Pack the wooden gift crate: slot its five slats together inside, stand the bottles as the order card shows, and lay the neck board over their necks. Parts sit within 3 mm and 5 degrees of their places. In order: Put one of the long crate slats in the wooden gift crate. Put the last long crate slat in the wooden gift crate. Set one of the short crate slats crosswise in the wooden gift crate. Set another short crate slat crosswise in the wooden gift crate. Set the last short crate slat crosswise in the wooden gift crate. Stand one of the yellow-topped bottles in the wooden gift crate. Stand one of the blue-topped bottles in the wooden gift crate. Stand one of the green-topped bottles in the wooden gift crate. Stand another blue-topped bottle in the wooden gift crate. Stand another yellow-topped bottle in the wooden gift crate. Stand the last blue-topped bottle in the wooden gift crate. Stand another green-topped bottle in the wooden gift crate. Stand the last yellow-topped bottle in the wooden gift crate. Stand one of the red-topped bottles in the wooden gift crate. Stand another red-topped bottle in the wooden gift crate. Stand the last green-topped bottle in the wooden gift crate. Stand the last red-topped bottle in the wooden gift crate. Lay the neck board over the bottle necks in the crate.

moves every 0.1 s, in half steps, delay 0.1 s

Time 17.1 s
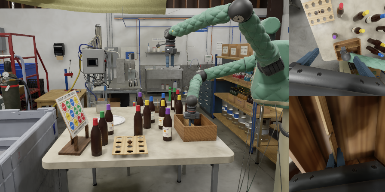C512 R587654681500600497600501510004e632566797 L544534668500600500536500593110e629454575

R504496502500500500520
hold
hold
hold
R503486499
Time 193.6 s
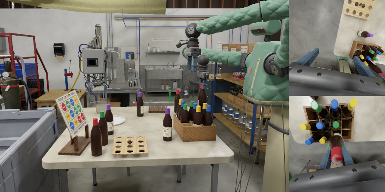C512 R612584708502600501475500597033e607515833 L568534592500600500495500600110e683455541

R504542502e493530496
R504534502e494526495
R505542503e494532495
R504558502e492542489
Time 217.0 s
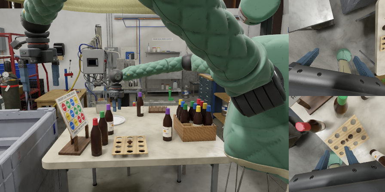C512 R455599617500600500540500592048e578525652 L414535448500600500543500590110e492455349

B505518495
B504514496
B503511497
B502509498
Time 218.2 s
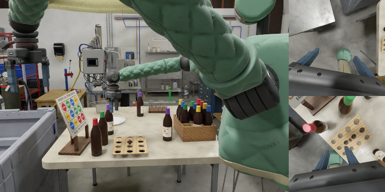C512 R452599614500600500541500591048e575525646 L408534445500600500544500590110e485455345

R479496534 L504496500
R455500563
R436502589
R429504599
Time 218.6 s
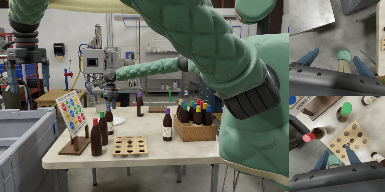C512 R443600626500600500541500591055e568527643 L408534445500600500544500590110e485455345

R432506596
R451504572
R471500546
R490496520
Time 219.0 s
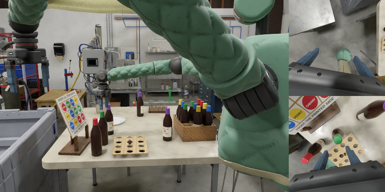C512 R431602642500600499542501591055e559529637 L408535446500600500544500590110e485455345

R502494505502500501500
hold
hold
R490524511e455518473
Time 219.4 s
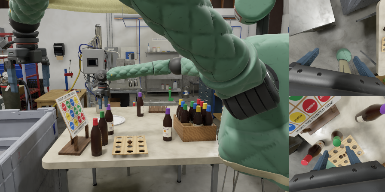C512 R430602643500600500541500591055e558529637 L409534445500600500544500590110e485455345

R480548517
R487558513
R499558506
R504550500
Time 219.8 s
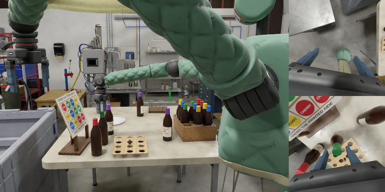C512 R427614645500600500542500591055e553535634 L408535446500600500544500590110e485455345

R505532498
R507516499
hold
hold
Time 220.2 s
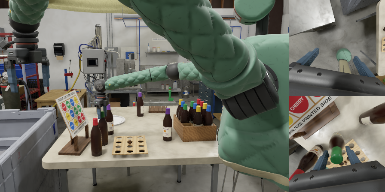C512 R428618645500600500542500591055e553537634 L409534445500600500544500590110e485455344

R502498501500500500460
R502498501500500500460 L502498501
R502498501500500500460
R504496500500500500460
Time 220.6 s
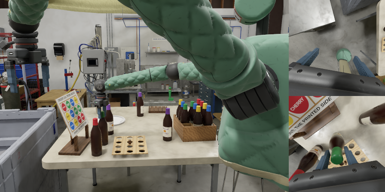C512 R427619645500600500542500591033e553537634 L408535445500600500544500590110e485455345

R504496500500500500490
R504496500500500500490
R504496500500500500490
hold
hold
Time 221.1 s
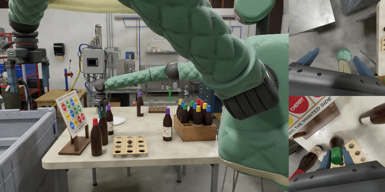C512 R427619645500600500542500591033e553537634 L408535445500600500544500590110e485455345

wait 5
R506494501
hold
hold
hold
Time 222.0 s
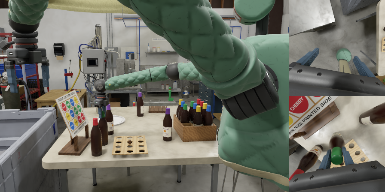C512 R427619645500600500542500591033e553537634 L408535445500600500544500590110e485455345

R504474500
R504450500
R508410502
R518378504501502503500
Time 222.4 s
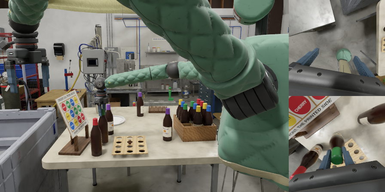C512 R428610645501600500542500591033e555533635 L408535446500600500544500590110e485455344

R530364512501504503500
R544368520500504500500e514452507
R560376528498506499500e525452512
R571384533500508500500e540458518
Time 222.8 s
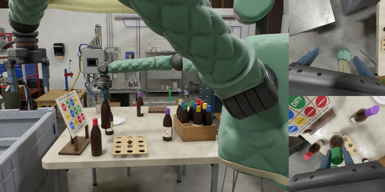C512 R439580650500600500545500589033e565520641 L408534445500600500544500590110e485455344

R581394540500510500500e550464520
R586396543500510500500e553466520
R589400542498510499500e552470517
R592400544499512502500e558474518
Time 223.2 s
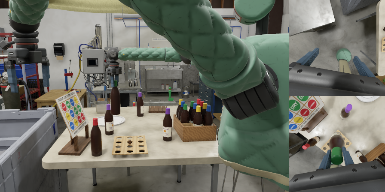C512 R457559659500600500552500585033e583511648 L408534446500600500544500590110e485455345

R593408542499512502500e557476515
R602418546500512500500e562482515
R609442550498512499500e571494515
R616464553498514499500e577504516
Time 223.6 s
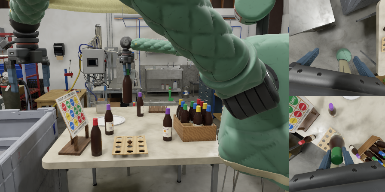C512 R476546668499600500559500581033e603507652 L409534446500600500544500590110e485455345

R622484556500516500500e584514515
R617490556500514500500e580516510
R618494554498514499500e577516507
R617492552500514500500e576518504
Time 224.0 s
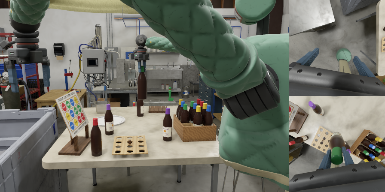C512 R502545681500600500567500574033e626510655 L409534446500600500544500590110e485455345

R617490552500514500500e578520501
R619490552500514500500e572518498
R619490552499516502500e572520495
R617490552499516502500e568522494
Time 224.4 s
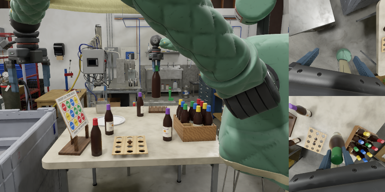C512 R531544695499600500576501565033e647516655 L409534446500600500544500590110e485456345

R618490554500514500500e565520490
R616494553500514500500e559520489
R617492552499514502500e557522488
R617490552500514500500
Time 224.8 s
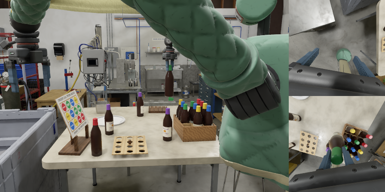C512 R554545707499600500582501557033e665521652 L409534446500600500544500590110e485455345

R616492551500514500500
R614492550500514500500
R603496544500512500500
R591508541499510502500
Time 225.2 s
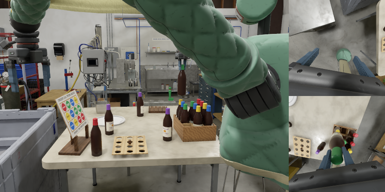C512 R579545719500600500588500548033e678527647 L409534446500600500544500590110e485455345

R573540532499510502500
R556572523500508500500
R536594513
R520598505
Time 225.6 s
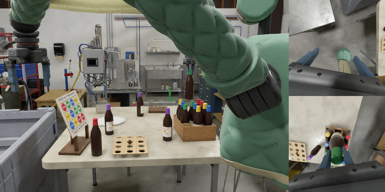C512 R592564725499600500590501544033e687531644 L409534446500600500544500590110e484455345

R509576500500502500500
R504548497
R500514496
hold
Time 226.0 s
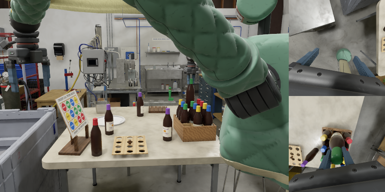C512 R593575726499600500590501543033e689532643 L408534446500600500544500590110e484456345

hold
hold
hold
R502492496
R500492496
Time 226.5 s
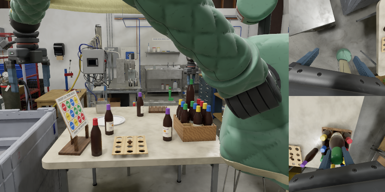C512 R593575726499600500590501543033e689532643 L409534446500600500544500590110e484455345

R499490493
R499490493
hold
hold
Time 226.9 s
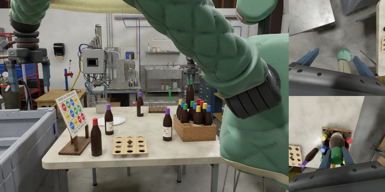C512 R592575725499600500590501543033e689532643 L409534446500600500544500590110e484455345

hold
R498514495503500499500
R496538494
R499552493e487506505
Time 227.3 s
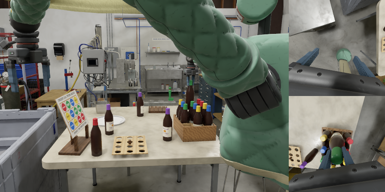C512 R591582725499600501590500543033e689532642 L409534446500600500544500590110e484455345

R501550494e484506505
R502542496e483502507
R502534496e483496507
R503540495e481498506
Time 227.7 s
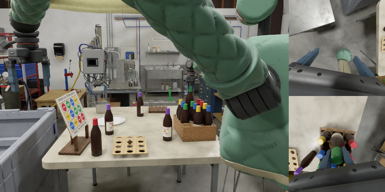C512 R591592725499600501590500543033e690533642 L409534446500600500544500590110e484456345

R501550494e479498510
R502566496e478498509
R501574498e471498513
R501562498
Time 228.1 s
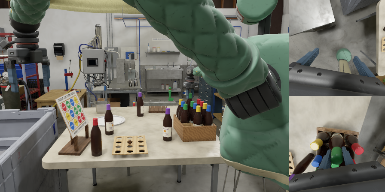C512 R591610725499600500590500543033e688534643 L409534446500600500544500590110e484455345

R502542496
R502522496
R503510495
R503500495
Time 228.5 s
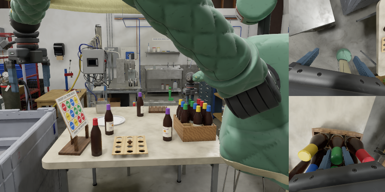C512 R591616725500600501590500543033e687534644 L409534446500600500544500590110e484455345

hold
hold
hold
R501492498500500500500
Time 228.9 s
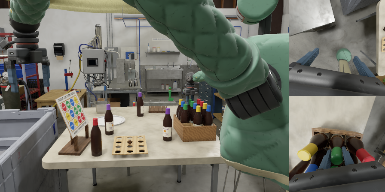C512 R591616725499600501590500543033e687534644 L409534446500600500544500590110e484455346

hold
hold
hold
R503488495
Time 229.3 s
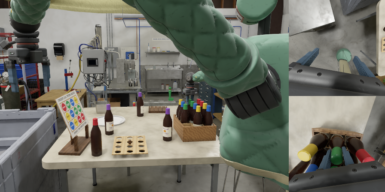C512 R592616725499600501590500543033e687534644 L409534446500600500544500590110e484455345

hold
R499490497
hold
hold
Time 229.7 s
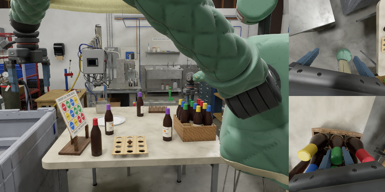C512 R591616725500600501590500543033e687534644 L409534446500600500544500590110e484455345

hold
R502494496500500500515
hold
hold
hold
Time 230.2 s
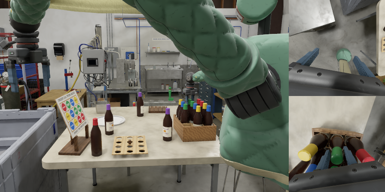C512 R591616725499600501590500543048e687534644 L409534446500600500544500590110e484455345

R502498496
R502486496
R502468496
R500434496
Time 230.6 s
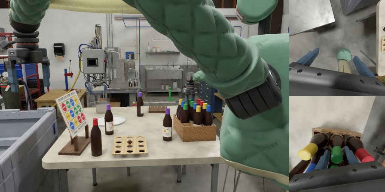C512 R592613725500600501590500543048e687534643 L409534446500600500544500590110e484455346

R498402495500500500507
R489402486500498500500
R475428474
R447460458500496500500
